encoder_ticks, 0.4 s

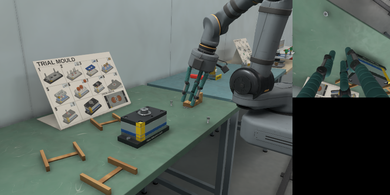R joints -57 70 -17 143 -2 46 -104, 378 111 118, 27 6 -96, -91 33 -23, 32. Torso joints 699. Base. Camera -65 922 411, 60 -74 -30, -77 -63 -1
1403,2846,1853,3679,2030,2576,867,32,699,0,0,2048

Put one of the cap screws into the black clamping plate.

1377,3039,2019,3607,1906,2643,756,30,698,0,0,2048
